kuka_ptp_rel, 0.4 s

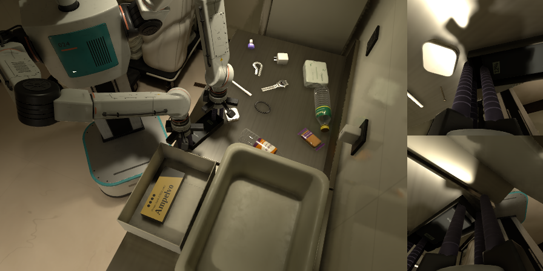R joints 104 -11 69 84 80 80 -147, 481 231 20, 7 2 -100, 56 -83 2, 33. L joints 156 19 -20 132 -18 -24 25, 404 402 21, -1 1 -100, 39 -92 -1, 19. Torso joints 661. Camera 1053 69 1001, -50 21 -84, 39 92 0

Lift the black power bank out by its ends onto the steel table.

R: PTP_REL {A1 2.97, A2 0.71, A3 2.22, A4 0.16, A5 1.86, A6 2.88, A7 -2.51}
R: GRIP(36.2)
L: PTP_REL {A1 6.37, A2 -1.07, A3 -0.55, A4 0.73, A5 2.88, A6 -6.36, A7 0.60}
L: GRIP(20.0)
